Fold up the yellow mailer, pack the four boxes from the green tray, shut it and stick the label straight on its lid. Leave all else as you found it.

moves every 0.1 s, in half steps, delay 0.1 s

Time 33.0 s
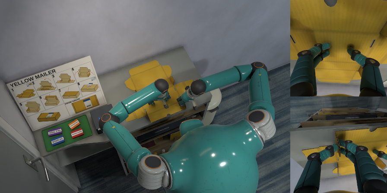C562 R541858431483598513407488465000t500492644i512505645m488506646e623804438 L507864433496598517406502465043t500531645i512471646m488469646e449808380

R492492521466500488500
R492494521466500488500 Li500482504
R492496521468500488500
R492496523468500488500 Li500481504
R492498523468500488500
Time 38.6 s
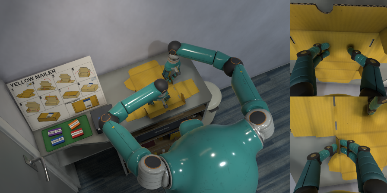C562 R527859468491599490407488465003t500490646i512509647m488510647e600798441 L507864433496598517407502465045t500531645i512469646m488469646e448808380

R507498485532500514500t500506497i500496498m500496498
R505498485530500513500t500516490i500487493m500487493
R505500485530500513500t500526482i500479488m500479488
R507500483530500513500t500529480i500477487m500477487e541498497
R508498479530498513500t500528482i500478488
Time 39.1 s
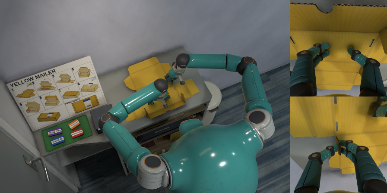C562 R528858465479596521409489461000t500493645i512507646m488507646e614798441 L507864433496598517406502465045t500531645i512469646m488469646e448808380

R509500473530498512500
R510502467530500512500 L501528496
R511508461521500510500
R510516457511498508500
R509528459504498503500
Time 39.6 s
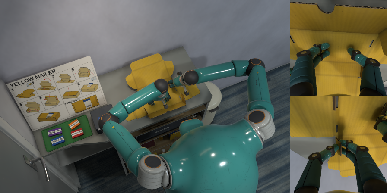C562 R531857459470584545409490459000t500493644i512507646m488507646e622802439 L507864432496599516406502465045t500531645i512469646m488469646e448808380

R509536461t500521488i500482491m500484492
R507534471t500507497i500493497m500494498
Rt500498501i500499499m500501500
R501518492t500497501i500500498m500502500
Rt500496500i500501498m500503500
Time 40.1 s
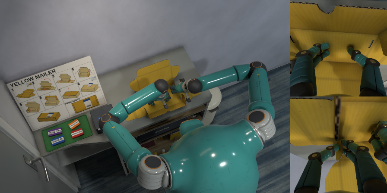C562 R533862453469584546410490458001t500491645i512510647m488508646e623805438 L507864432496599517406502465045t500531645i512469646m488469646e448809380

Rt500496500i500503499m500504500 Li500480503
Rt500487500i500512500m500512500 Lt500501500
Rt500480501i500519500m500520501
Rt500474501i500525500m500526501
Rt500473500i500527500m500528500 Li500481503
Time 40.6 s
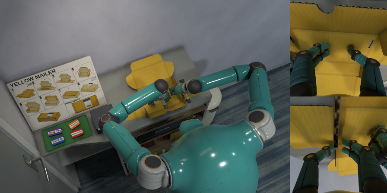C562 R533862453470584545410490458030t500476645i512523646m488523646e623805438 L507864432496599517406502465046t500532645i512468646m488469646e448809380

Rt500472500i500528500m500529500
Rt500474500i500528500m500529500
Rt500472500i500525500m500528500
Rt500479499i500525498m500520499
Rt500488499i500522496m500511499 Li500482503
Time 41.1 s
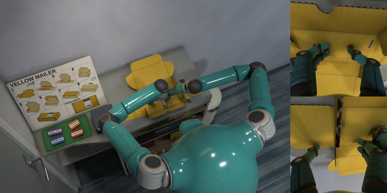C562 R533862453470584545410490458114t500433646i512560649m488567647e623805438 L507864432496599517406502465045t500532645i512468646m488472646e448809380

Rt500495499i500523493 Li500483504
Ri500520492 Lm500495501
Ri500518492 Li500484504m500493501
Lm500491501
R494498497 Li500485503m500490501
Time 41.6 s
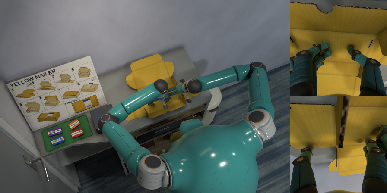C562 R534863454471584546409491458126t500424645i512576647m488574647e623805438 L507864432496598517406503465044t500532645i512467647m488475646e448809380

R495494495t500501501 Lm500489501
R500482488i500511494 Li500486503m500488502
R504468480 Lm500488502
R508458477495498503500i500512493 Li500487503m500487501
R510458477491500505500
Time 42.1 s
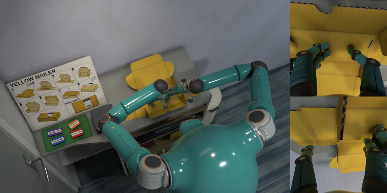C562 R536856450471585545409490459126t500425646i512568649m488573647e625802438 L507864432497598517406503465046t500532645i512467647m488471647e448809380

R511464486484506509500i500518490m500501500 Li500488503m500488501
R511472494478510512500i500521490 Lm500490500
R510480502476510512500i500522489
R507486507476510512500i500523489 Li500489502m500496499
R506492509474512512500i500522489 Lt500497500i500499501m500502499
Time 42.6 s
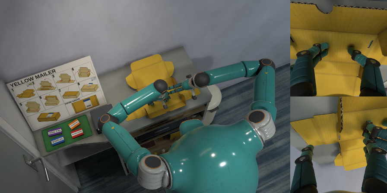C562 R540851449468589533407478469126t500425646i512572647m488574647e632797437 L507864432497598517406503465049t500532645i512467647m488464647e448809379

R506494509474514512500i500520490 Lt500493499i500506500m500507499
R510498512474514512500 Lt500489498i500510499m500510498
R512498514474512510500i500496503 Lt500485497i500511499m500511498
R512498512474512510500i500486508 Lt500490498
R510498510476512510500i500484508 Lt500498500i500505501m500503500
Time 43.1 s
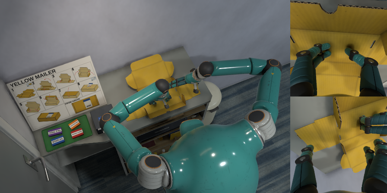C562 R543849451462591515408463487126t500425646i512585641m488574647e639797435 L508865433496598517406502465029t500520643i512473644m488476645e449809381

R512496510476514510500i500489505 Lt500505501i500501502m500499501
R512498510476512508500 Lt500507501i500500502m500497501
R510498512476512508500 Lt500507502m500496501
R512500510474512508500 Lt500507502i500499503
R512498510474512510500
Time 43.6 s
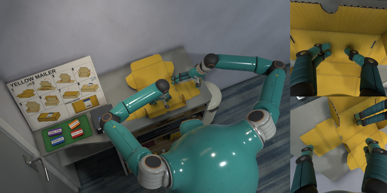C562 R546848453455589500411455507126t500425646i512575646m488574647e643797432 L508865433496598517406502465033t500523643i512472644m488473646e449809381

R510498510476512510500 Lt500507502i500499503m500498500
R510500510476512510500e514500492 Li500498502
R510500510476512508500
R510500512476512508500 Lm500499500
R508502512474512508500
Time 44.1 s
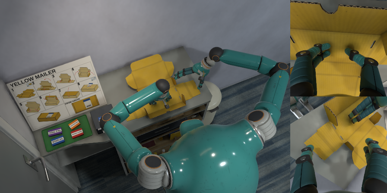C562 R550847455445582485418451530126t500425646i512575646m488574647e647798430 L508864433495598517406501465035t500524644i512472644m488471646e449809381

R506506511474512508500 Lt500507502
R504508511474512508500 Li500498503
R504510513474510508500
R501510514474510508500
R500512514475510506500
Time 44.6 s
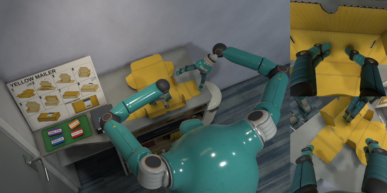C562 R551848458437573472426455549126t500425646i512575646m488574647e646803429 L508864433495598517406501465036t500525644i512472644m488471646e449809381

R498514514473510505500
R498516514473510505500
R496518513473508505500 Lm500499500
R493520515475508506500
R491522517475508504500
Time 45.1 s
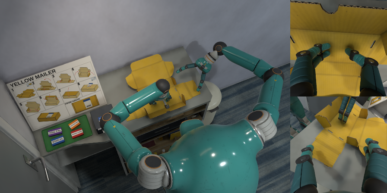C562 R550852461432562462432464564126t500425646i512575646m488574647e641809430 L508864433495598517406501465036t500525644i512472644m488470646e449809381

R491524517473508503500
R489524516473508503500
R489524514473508503500
R489524516473508505500
R491524517473508505500
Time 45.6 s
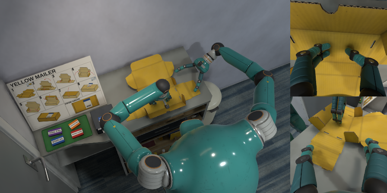C562 R548858464426548453438479576126t500425646i512575646m488574647e632816432 L508864433495598517406501465036t500525644i512472644m488470646e449809381

R491524515473508503500
R489524514473508503500
R489524514475506504500
R494514511486504501500
R497506506
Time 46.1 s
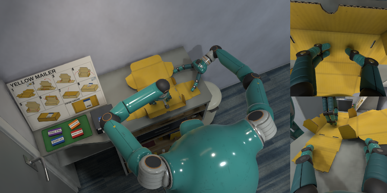C562 R546863467422534448443495582126t500425646i512574647m488574647e621821432 L508864433495598517406501465036t500525644i512472644m488470646e449809381

hold
R498502502500500500500
R502500502t500504499i500495500m500495500
R511492506504498499500t500512500i500488500m500488500
R521482508509498497500i500488500m500489500
R517478507517496497500t500509499i500489499m500490499
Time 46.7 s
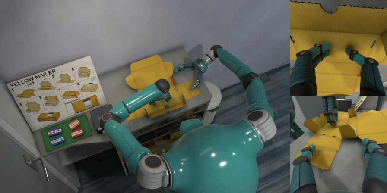C562 R548860468422537449443492582111t500435646i512563647m488564647e623820433 L508864433495598517406501465037t500525644i512472644m488470646e449809381

R509482506521494496500t500507499i500489499m500490499e530472503
R499482506523494496500t500506500i500488500m500489500
R497484506525494496500t500506500i500487500m500488500
R497488504525494494500t500506500i500487500m500488500
R497486504525494494500t500508500i500488500m500488500
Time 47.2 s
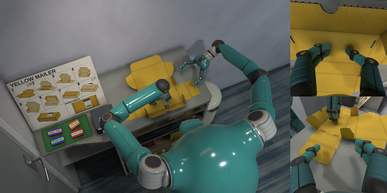C562 R550856469427551455438477575084t500445646i512545646m488547647e630814433 L508864433495598517406501465037t500525644i512472644m488470646e449809381

R497486504525494496500t500508500i500488500m500488500
R495486505525494496500t500509500i500488500m500488500
R495486503523494494500t500509500i500488500m500488500
R495486503523492494500t500509500i500488500m500488500
R495488503523490494500t500510500i500490500m500488500
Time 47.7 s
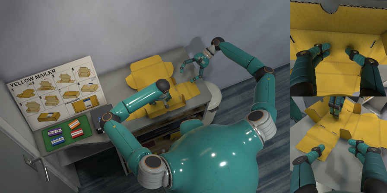C562 R549852470432564464432464564054t500458646i512528646m488530647e635808434 L508864433495598517406501465037t500525644i512472644m488470646e449809381

R494488501523490494500t500512500i500495500m500495500
R492486501521488494500t500512500i500496500m500495500
R490488500521486494500t500512500
R490490500520484491500t500503499i500496499m500496499
R488490498518484491500t500512496i500489497m500489497
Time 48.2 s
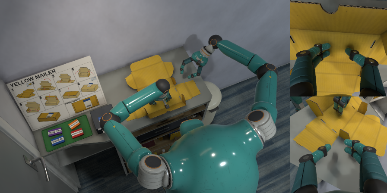C562 R547848469441576471422457545030t500474645i512520646m488521646e635803435 L508864433495598517406501465037t500525644i512472644m488470646e449809381

R486492498516482491500t500502500i500499500m500499500
R486494498516480491500t500510498i500495499m500494499
R485494495514480488500t500499502i500506502m500505502
R483494495510480488500m500504501e471478513
R483496495510480488500i500505501
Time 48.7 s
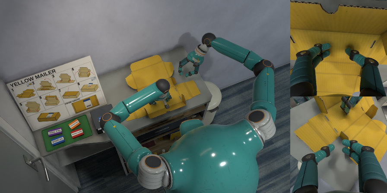C562 R544846468453584472412460526023t500479645i512519646m488519646e628799438 L508864433495598517406501465037t500525644i512472644m488470646e449809381

R483496495508478487500
R483496493508478487500
R483496495508478487500
R483498495508478487500
R481498495508478487500
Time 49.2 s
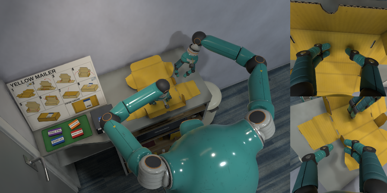C562 R540845465469590471405469504026t500478646i512521646m488521647e619795441 L508864433495598517406501465037t500525644i512472644m488470646e449809381

R481498493508478487500
R481498493508478487500
R483498495508478487500
R481502495508478489500
R480510496506478489500
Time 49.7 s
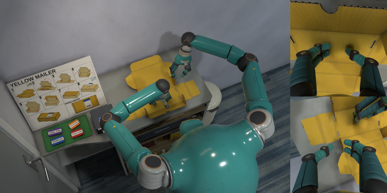C562 R536845463485595474404480482026t500478646i512521646m488521647e608792442 L508864433495598517406501465037t500525644i512472644m488470646e449809381

R478516498506480487500
R479524502504484489500
R483530505501488492500
R488538508
R488538510
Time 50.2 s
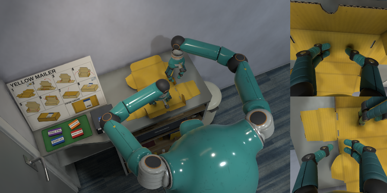C562 R531851463496597475406488469026t500478646i512521646m488521647e598794442 L508864433495598517406501465037t500525644i512472644m488470646e449809381

R490536510498500500500
R492530509
R495520507
hold
hold
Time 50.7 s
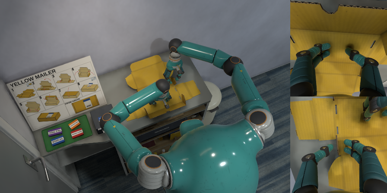C562 R530857465496597474406488469026t500478646i512521646m488521647e594797441 L508864433495598517406501465037t500525644i512472644m488470646e449809381

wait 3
R498500502
hold
hold
R498502502
hold
Rt500505500i500496500m500496500
Rm500495500
Rt500506500i500495500m500495500
Rt500505500i500495500m500495500
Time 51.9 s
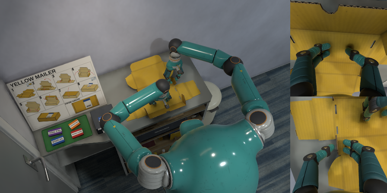C562 R530857465496597474406488469017t500483646i512517646m488517647e594797441 L508864433495598517406501465037t500525644i512472644m488470646e449809381

Rt500505500i500495500m500495500
Rt500505500i500495500m500495500
Rt500505500i500495500m500495500
Rt500506500i500495500m500495500
Rt500506500i500495500m500495500
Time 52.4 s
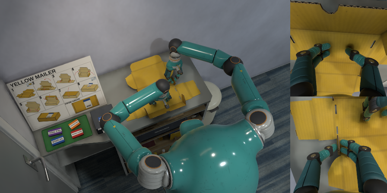C562 R530857465496597474406488469003t500490646i512510647m488510647e594797441 L508864433495598517406501465037t500525644i512472644m488470646e449809381

Ri500495500m500495500
Rt500506497i500496498m500496498
Rt500517490i500487493m500487493
Rt500527482i500479488m500479488
Rt500529480i500477487m500477487
